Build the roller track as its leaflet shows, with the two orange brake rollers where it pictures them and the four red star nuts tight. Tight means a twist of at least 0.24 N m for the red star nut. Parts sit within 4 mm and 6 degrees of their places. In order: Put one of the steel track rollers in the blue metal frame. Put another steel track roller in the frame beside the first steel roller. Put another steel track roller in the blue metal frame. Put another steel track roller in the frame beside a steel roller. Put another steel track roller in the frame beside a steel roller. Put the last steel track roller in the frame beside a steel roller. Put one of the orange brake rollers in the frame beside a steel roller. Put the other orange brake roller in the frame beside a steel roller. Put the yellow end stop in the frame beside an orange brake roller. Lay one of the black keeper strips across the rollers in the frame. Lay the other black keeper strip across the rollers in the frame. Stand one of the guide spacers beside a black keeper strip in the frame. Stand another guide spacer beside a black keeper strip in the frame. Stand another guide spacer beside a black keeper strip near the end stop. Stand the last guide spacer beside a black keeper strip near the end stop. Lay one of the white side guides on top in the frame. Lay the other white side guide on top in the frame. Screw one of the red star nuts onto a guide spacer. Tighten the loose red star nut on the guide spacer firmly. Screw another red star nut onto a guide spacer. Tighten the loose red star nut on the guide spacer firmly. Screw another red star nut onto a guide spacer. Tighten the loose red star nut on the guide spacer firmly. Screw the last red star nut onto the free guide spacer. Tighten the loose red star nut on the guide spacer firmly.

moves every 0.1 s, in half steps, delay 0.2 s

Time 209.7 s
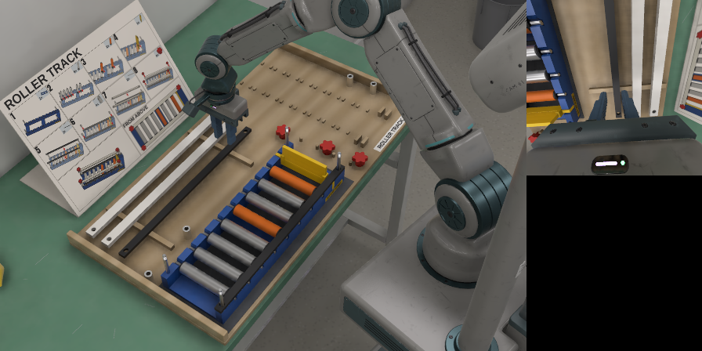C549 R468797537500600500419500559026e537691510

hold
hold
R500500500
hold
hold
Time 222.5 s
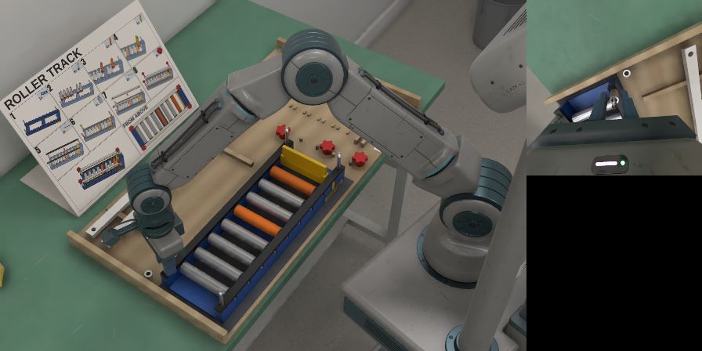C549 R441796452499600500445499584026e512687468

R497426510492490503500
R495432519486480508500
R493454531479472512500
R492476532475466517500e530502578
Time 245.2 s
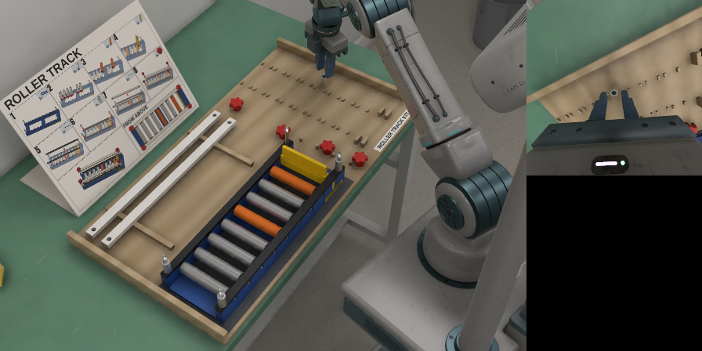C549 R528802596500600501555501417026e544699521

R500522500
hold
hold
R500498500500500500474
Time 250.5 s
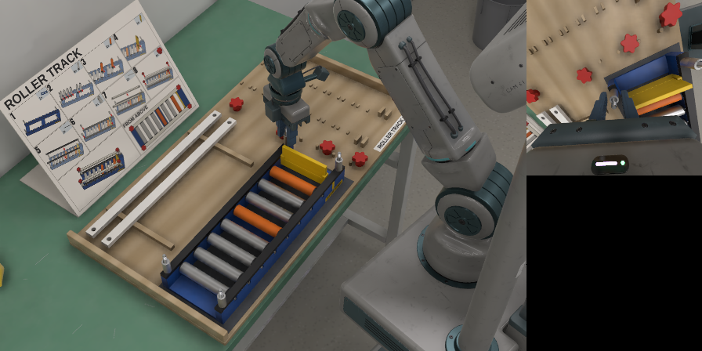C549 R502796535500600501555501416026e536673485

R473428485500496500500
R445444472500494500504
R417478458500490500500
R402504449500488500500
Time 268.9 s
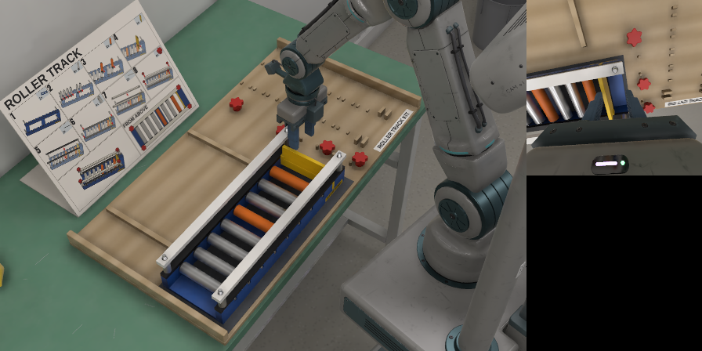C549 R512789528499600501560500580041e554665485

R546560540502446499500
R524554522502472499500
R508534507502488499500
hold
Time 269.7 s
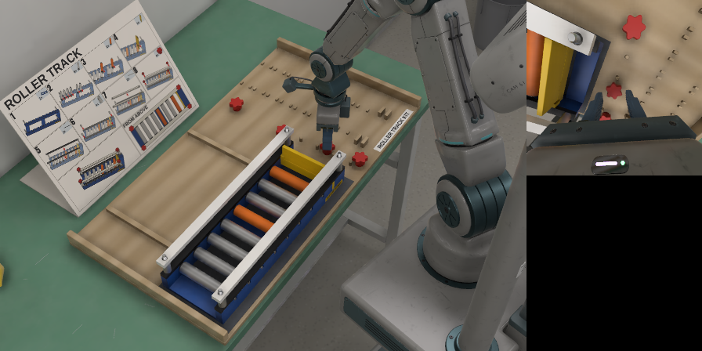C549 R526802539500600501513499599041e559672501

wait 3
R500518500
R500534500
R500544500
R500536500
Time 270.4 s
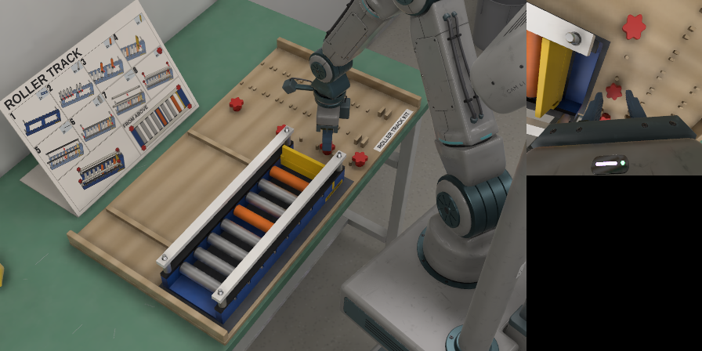C549 R526804539500600501513499599041e558672501

R502522499
hold
hold
R500500500500500500460
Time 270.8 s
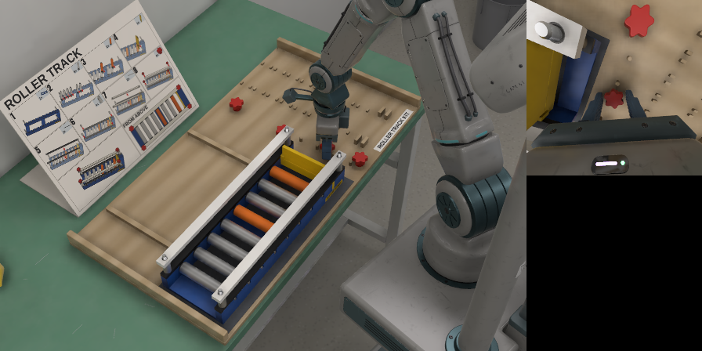C549 R526810539500600501513499599041e555676505

hold
hold
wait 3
R495466494500492500500
R491432485500482500500
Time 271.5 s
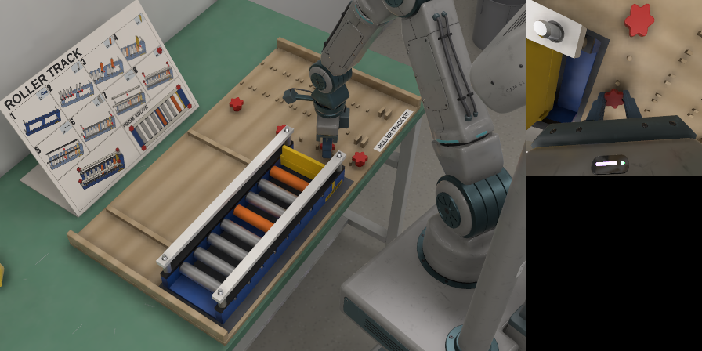C549 R526810539500600501513499599031e555676506

R479410460500458500500
R471416436498436501500
R459428418500416500500
R455442409500406500500
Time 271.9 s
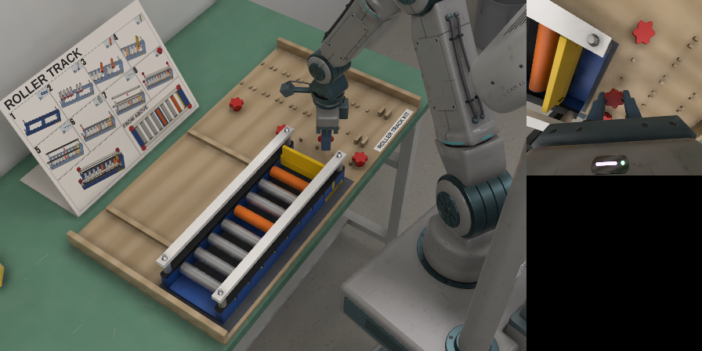C549 R524800536500600501500499600031e560670499

R451456404499400498500
R449468405497400500500
R449474405498400501500
R451478404498400501500e502492483
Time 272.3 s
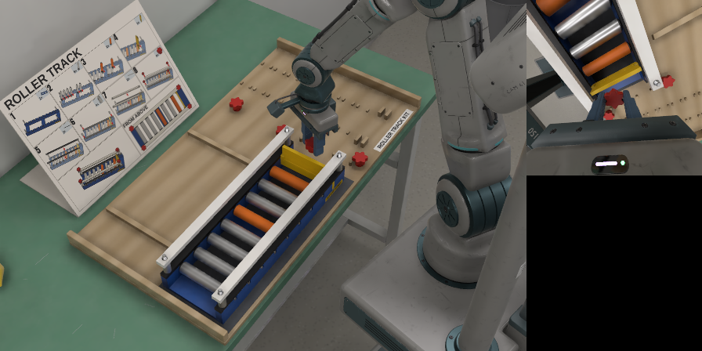C549 R515787518500600501441499581031e564663487

R451478404500400500500
R452480406500400500500
R451480404500400500500
R451480404498400501500
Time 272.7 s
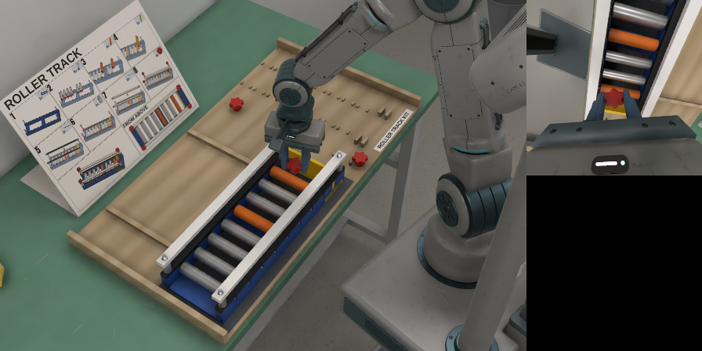C549 R505783499500600501403500524031e564661482

R449480405497400500500
R449480405497400500500
R451480404500400500500
R451478404500400500500
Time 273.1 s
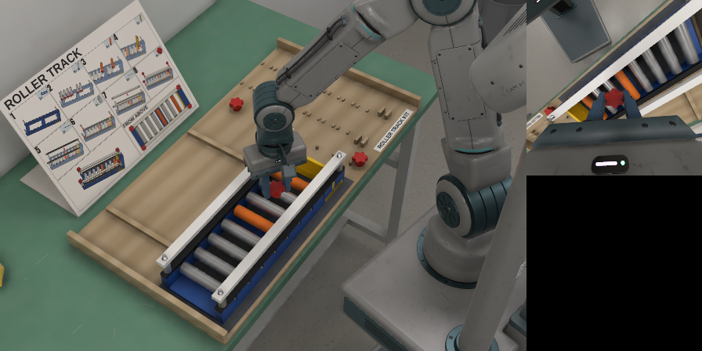C549 R494779480500600501410500456031e560661482

R451478404498400501500
R449480405498400501500
R451480404498400501500
R451482404500400500500
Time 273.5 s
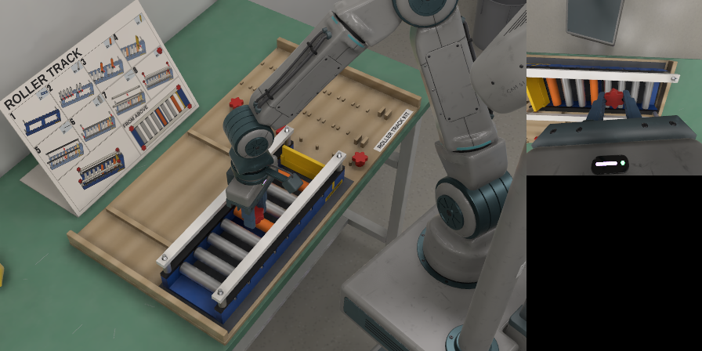C549 R486775463500600501452501412031e552665485

R451490404500400500500
R453500410500406500500
R465518431498428501500
R480532458498456501500
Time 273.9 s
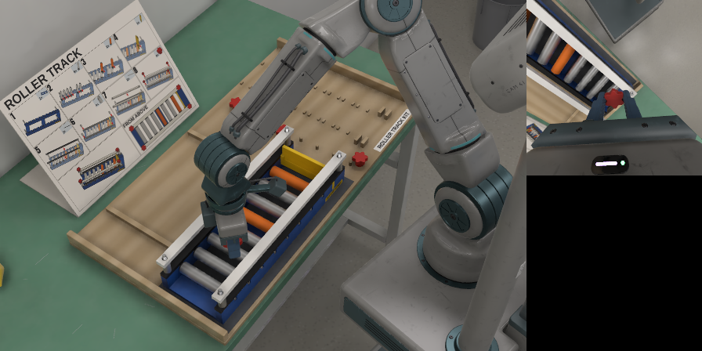C549 R474771442500600501528501404031e538673488

R491528482498480501500
hold
hold
hold
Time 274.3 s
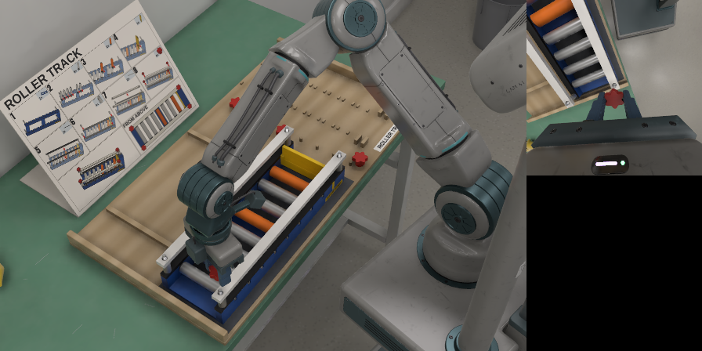C549 R469776432500600500560501420031e527681488

hold
hold
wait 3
R500522500
R500544500
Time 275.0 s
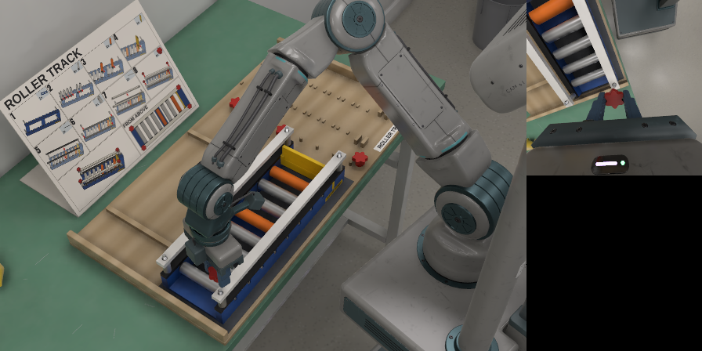C549 R469776432499600500560501420031e527681488

R500552500
R500542500
R503530500
R502522499
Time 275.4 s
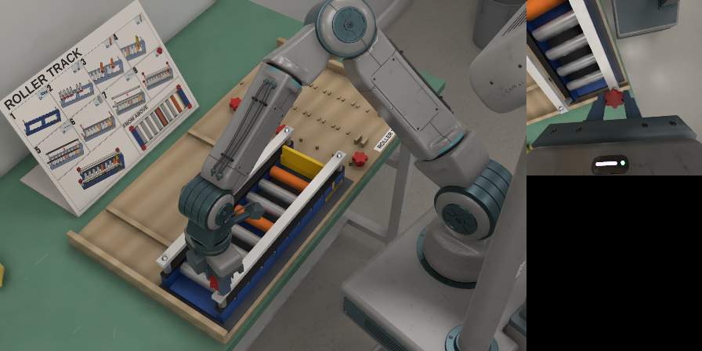C549 R468783432500600500560500420031e524684488

R500514500
hold
hold
R501504502500544500500
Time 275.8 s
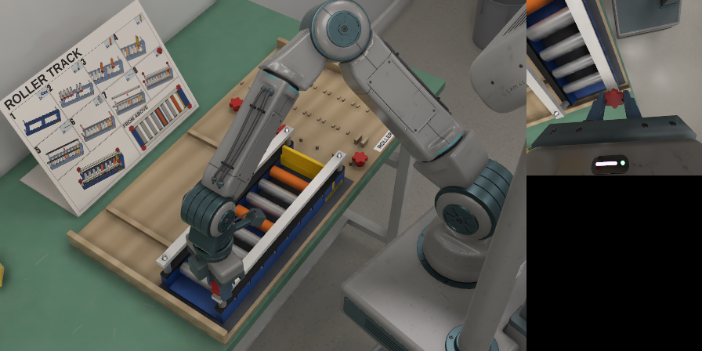C549 R469787432499600500560501420031e522686487

R501504502500590500500
R501504502500616500500
R500504500500618500500
R500504500500620500500
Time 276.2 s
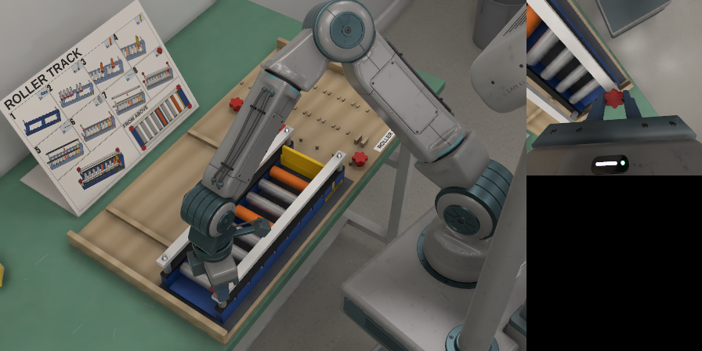C549 R469787432499600500527500404031e522683484

R500504500500620500500
R500504500500620500500
R500504500500618500500
R500504500500618500500
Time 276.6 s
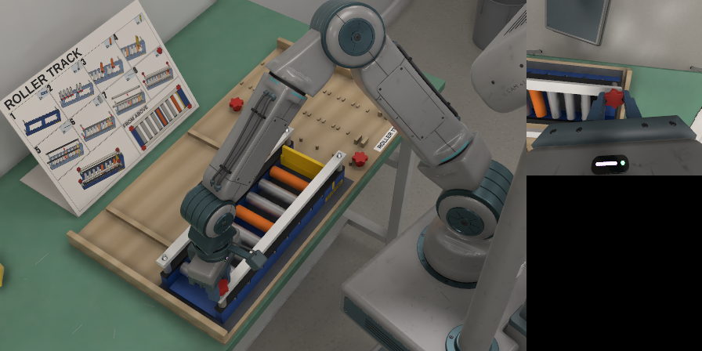C549 R469787432499600500448500414031e525677476

R500504500500620500500
R500504500500620500500
R500504500500620500500
R500504500500618500500
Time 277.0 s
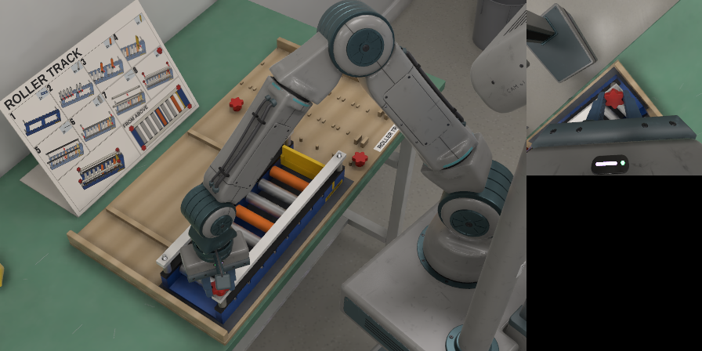C549 R469787432499600500402499479031e527673467

R500504500500618500500
R500504500500620500500
R500504500500620500500
R500504500500620500500
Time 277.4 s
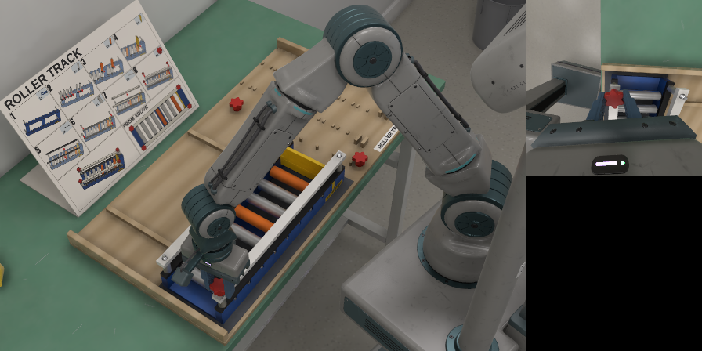C549 R469787432499600501417499556031e529670459

R500504500500620500500
R500504500500620500500
R498502501500618500500
R498502501500618500500
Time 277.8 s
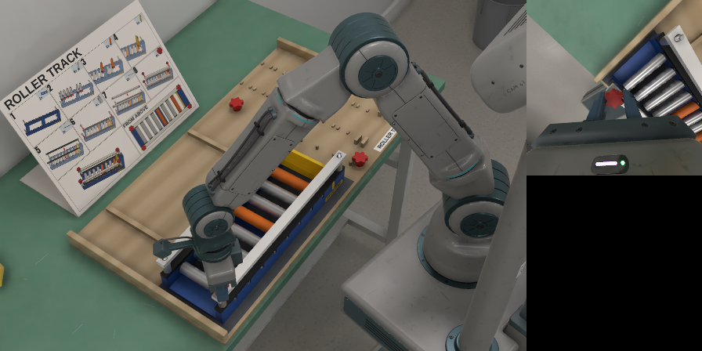C549 R469787432499600500484499599031e530669452

R498502501500618500500
R498502501500620500500
R498502501500620500500
R498502501500620500500
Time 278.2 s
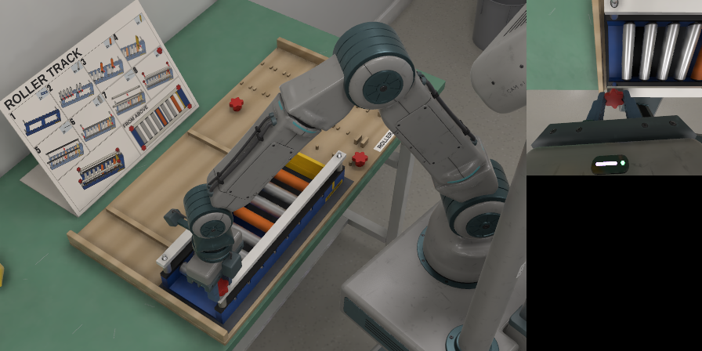C549 R469787431500600500551500586031e532668446

R498502501500620500500
R498502501500620500500
R498502501500618500500
R500502503500618500500
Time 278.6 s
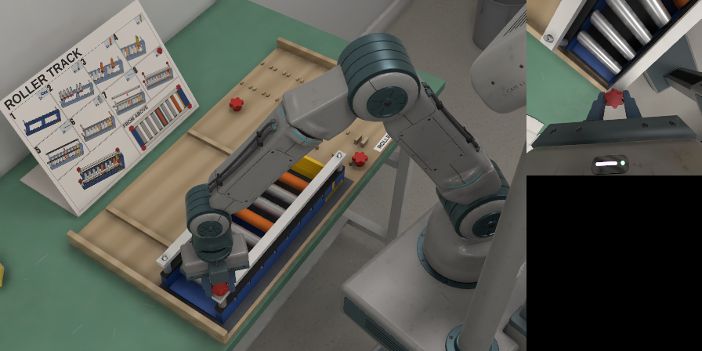C549 R469787431499600500599501511031e533668440

R500502503500620500500
R501502502500620500500
R501502502500620500500
R501502502500618500500
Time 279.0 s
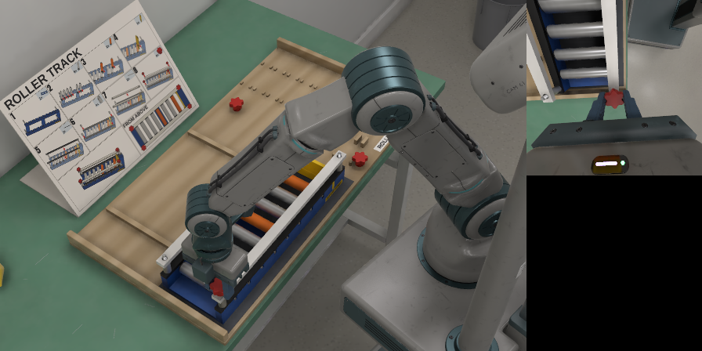C549 R469787431499600500576500436031e534669433

R501502502500612500500e503510455
R501502502500574500500
R501502502500532500500
hold
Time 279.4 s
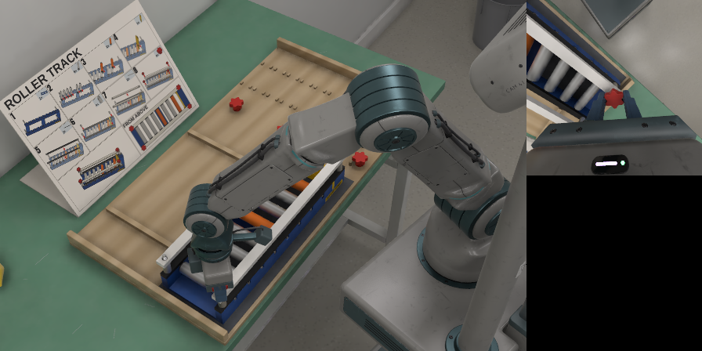C549 R469787431499600500510500400031e535670426

hold
R501502502500500500514
R501502502500500500510
hold
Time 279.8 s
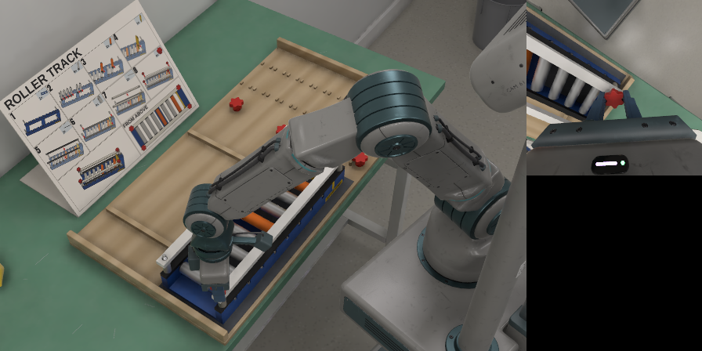C549 R469787431499600500503500400031e535670424

hold
R499500498500492500500e501504494
R500500500500454500500e501504494
R500500500500410500500
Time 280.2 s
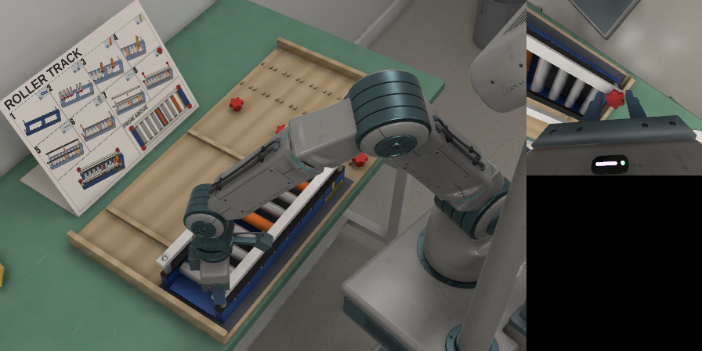C549 R469787432499600500504500400041e535670424

R501498502500384500500
R500498503500380500500
R500500500500380500500
R499500498500378500500
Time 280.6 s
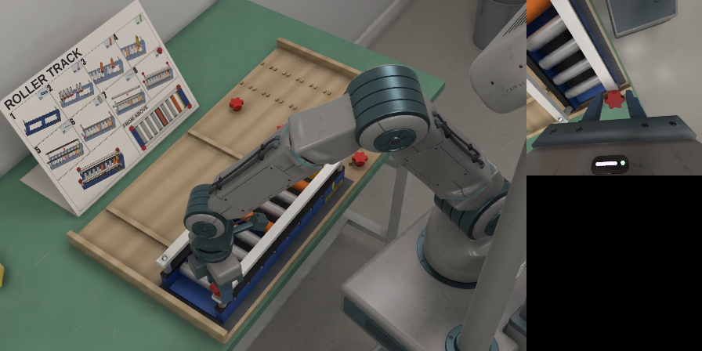C549 R469787432499600500560501420041e535670426

R500498500500378500500
R500498500500378500500
R502500499500380500500
R500500500500380500500
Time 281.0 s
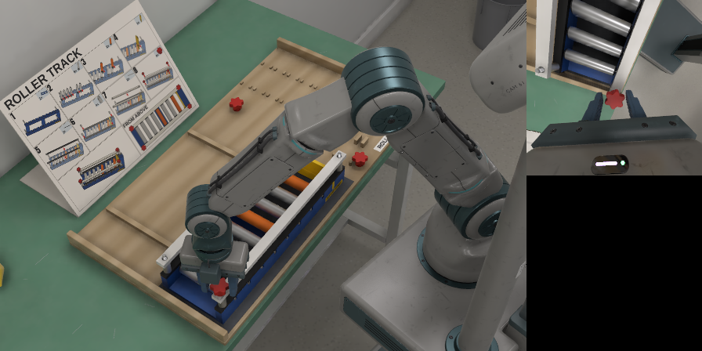C549 R469787432499600500600501491041e534669433

R501500502500380500500
R500500500499378498500
R500500500499378498500
R500500500500380500500
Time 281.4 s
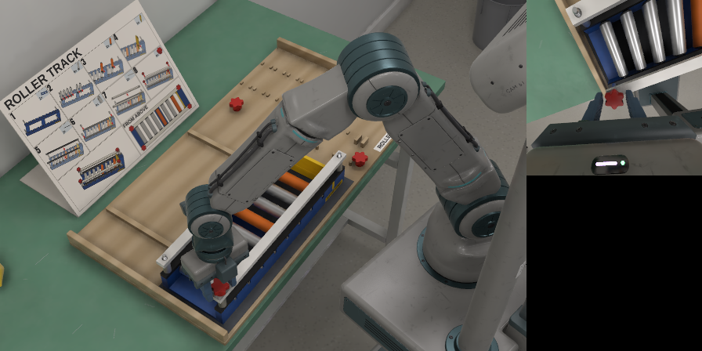C549 R469787432499600500573501568041e533668440

R501500502500380500500
R500500500500380500500
R500500500500378500500
R500500500500378500500
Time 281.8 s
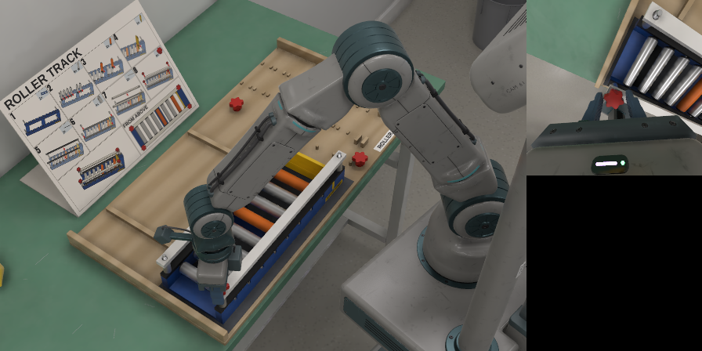C549 R469787432499600500498500600041e531668446

R503500500500380500500
R500500500500380500500e494504528
R500500500500380500500
R500498500500378500500
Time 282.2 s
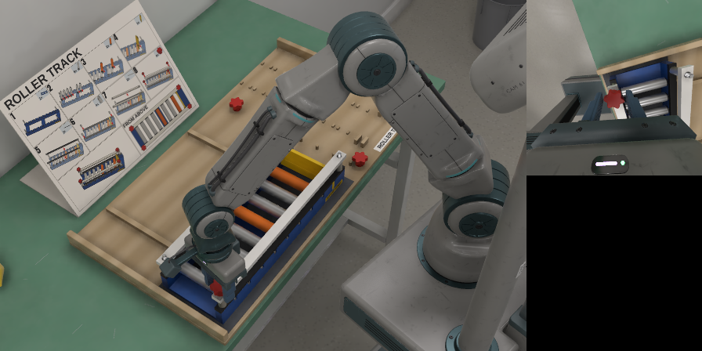C549 R469787432499600500425499566041e530669453

R500498500500378500500
R500500500500380500500
R500500500500380500500
R500500500500380500500
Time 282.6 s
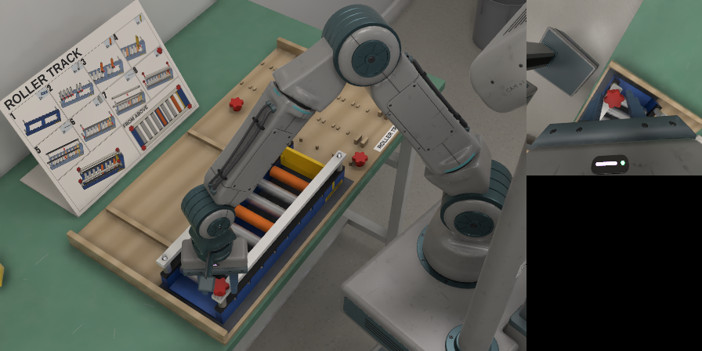C549 R469787432499600500400499498041e529671460

R501500502500378500500
R500500500500378500500
R500500500500380500500
R500500500499388498500
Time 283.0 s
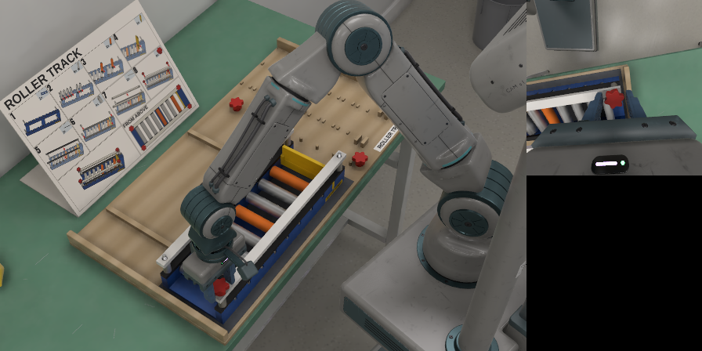C549 R469787432499600501443500418041e527673468

R500500500500426500500
R500500500500468500500
hold
hold
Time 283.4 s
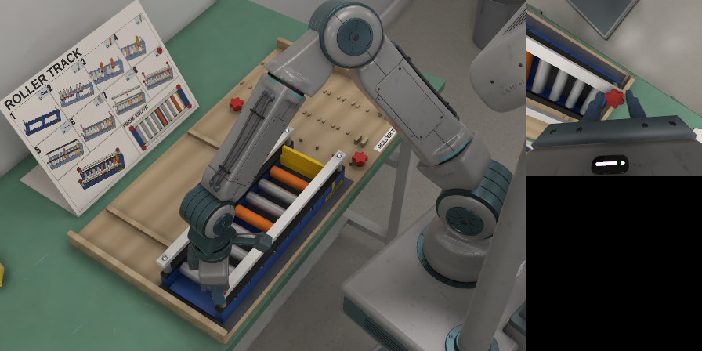C549 R469787432500600500501500400041e525677476

hold
R501500502500502500460
hold
R500500500
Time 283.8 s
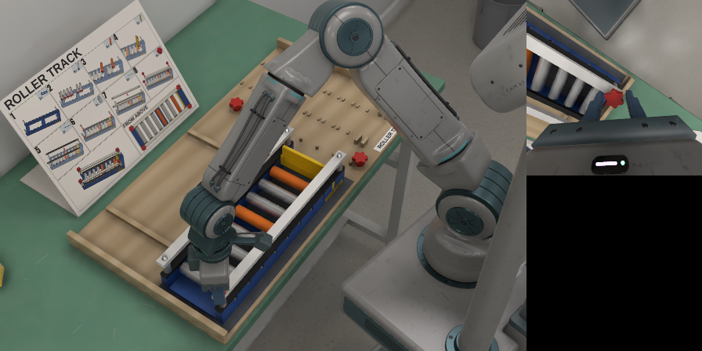C549 R469787432499600501504501400041e525678476

hold
R500500500500524500500
R500500500500568500500
R500500500500606500500
R500500500500620500500
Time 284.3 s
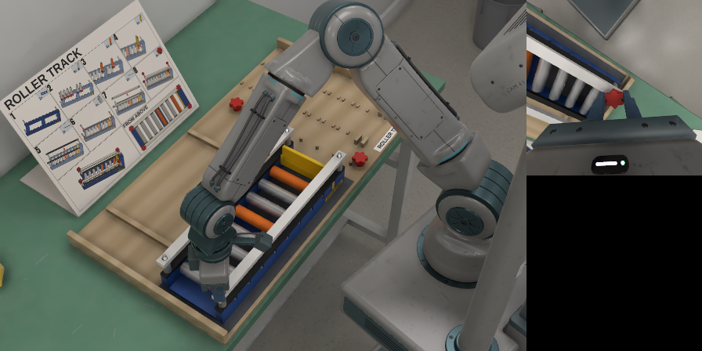C549 R469787432499600501502501400031e525677476

R500500500500622500500
R500500500500620500500
R500500500500620500500
R500500500500620500500
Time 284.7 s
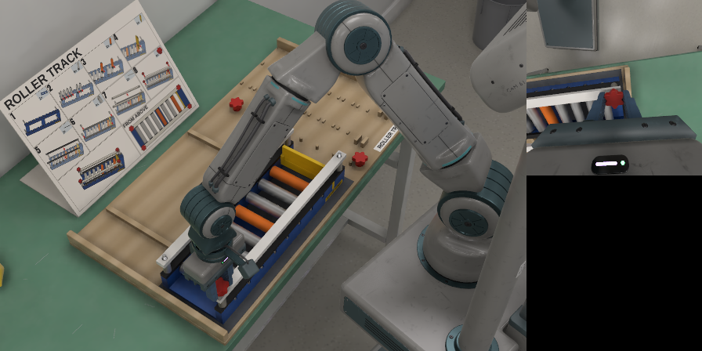C549 R469787432500600500429500430031e527673468

R500500500500622500500
R500500500500622500500
R500500500500622500500
R500500500500620500500
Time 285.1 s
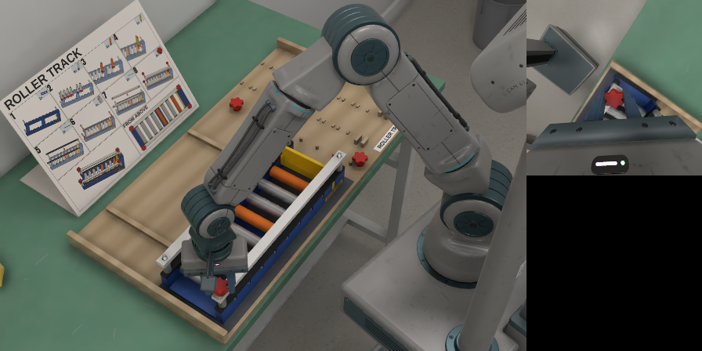C549 R469787432499600500400499505031e529671460

R500500500500620500500
R500500500500622500500
R500500500500622500500
R500500500500620500500
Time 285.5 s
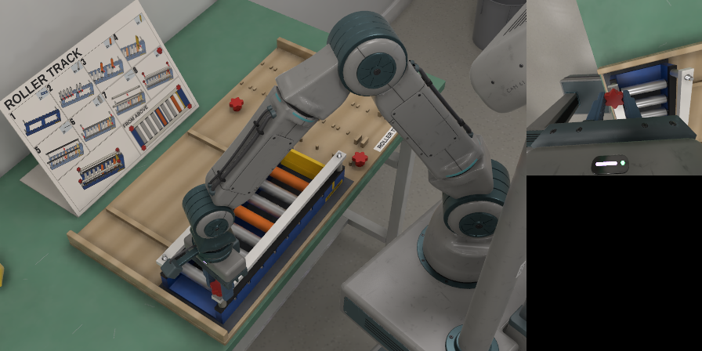C549 R469787432499600500429499571031e530669453

R500500500500620500500
R500500500500622500500
R500500500500622500500
R498500501500622500500
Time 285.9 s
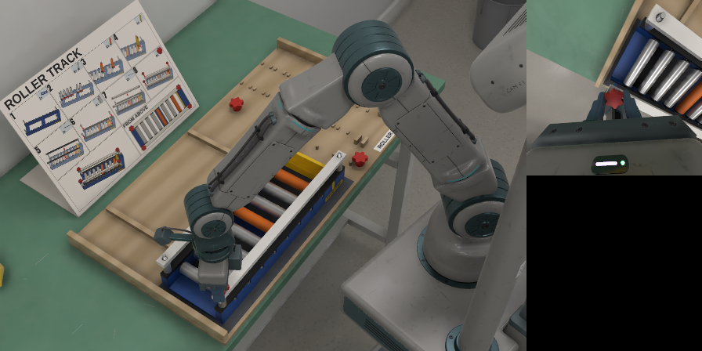C549 R469787432499600500515500599031e532668446

R498500501500620500500
R500500500500620500500
R500500500500620500500
R500500500500622500500
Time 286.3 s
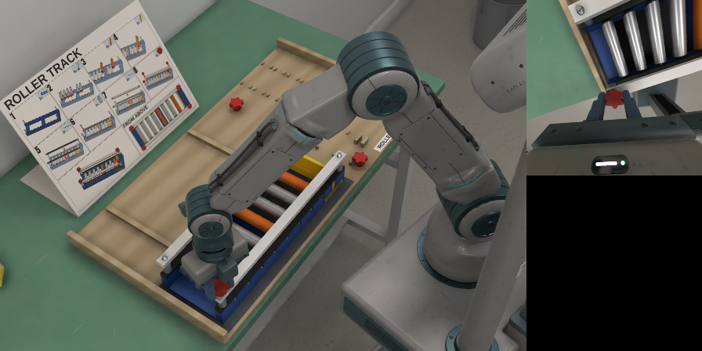C549 R469787431499600500584501554031e533668439

R500500500500622500500
R500500500500622500500
R501500502500620500500
R501500502500620500500
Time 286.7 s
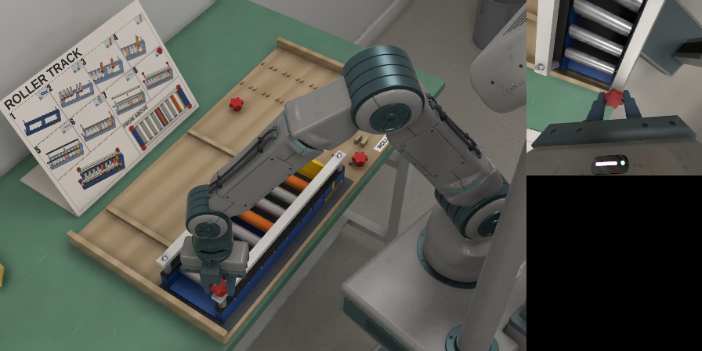C549 R469787431499600500597501474031e534669433

R501500502500622500500
R501500502500622500500
R500500500500596500500e503512462
R500500500500552500500
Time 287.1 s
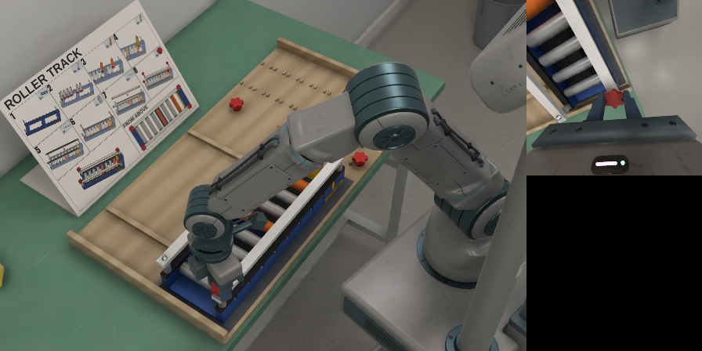C549 R469787431499600500545501411031e534670426

hold
hold
hold
R500500500500498500515
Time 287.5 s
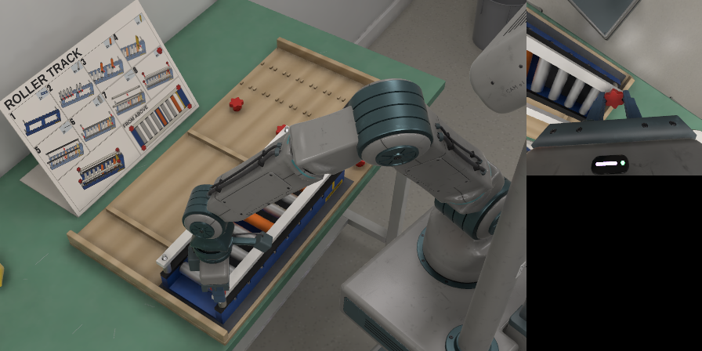C549 R469787431499600500503500400031e535671421

R500500500500498500510
hold
hold
R501500502500476500500
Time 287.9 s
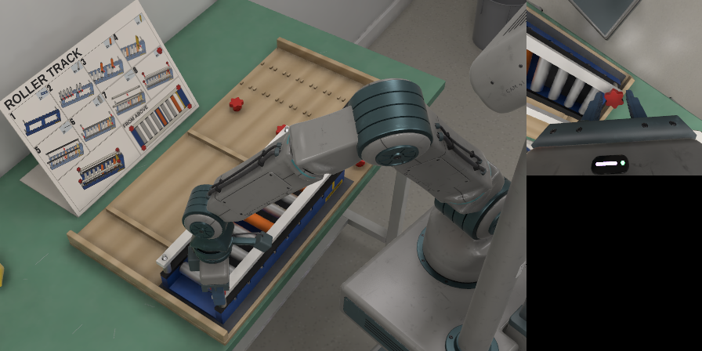C549 R469787431499600500504500400041e535671421

R501500502500432500500
R501500502500394500500
R500500500500380500500
R500500500500378500500
